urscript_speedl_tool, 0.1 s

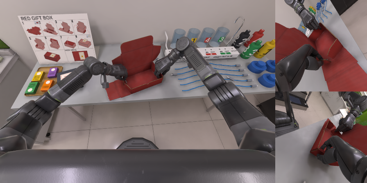R 144 547 458, -2 99 12, -92 3 -39, 2, tips 17 36 124, 17 57 124, 6 48 70, -10 42 57, -22 42 52. L -92 549 431, 3 98 21, -93 10 -36, 0, tips 11 -45 123, 16 -54 125, 6 -45 63, -10 -43 56, -22 -41 51. Base. Head 0 58. Camera 1456, 0 85 53, 100 0 0

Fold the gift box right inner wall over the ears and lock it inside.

speedl(in_tool([0.000, 0.000, 0.000, 0.00, 0.00, 0.00]), a=5) # right
rq_move(255) # right
set_thumb([0.003, -0.026, 0.002]) # right
set_index([0.001, 0.016, -0.002]) # right
set_middle([0.000, -0.001, -0.011]) # right
set_ring([0.000, 0.000, 0.000]) # right
set_little([0.000, 0.000, 0.000]) # right
speedl(in_tool([0.000, 0.000, 0.000, 0.00, 0.00, 0.00]), a=5) # left
rq_move(255) # left
set_thumb([0.000, 0.000, 0.000]) # left
set_index([0.000, 0.000, 0.000]) # left
set_middle([0.000, 0.000, 0.000]) # left
set_ring([0.000, 0.000, 0.000]) # left
set_little([0.000, 0.000, 0.000]) # left
set_base([0.000, 0.000, 0.00])
set_head([0.00, 0.00])
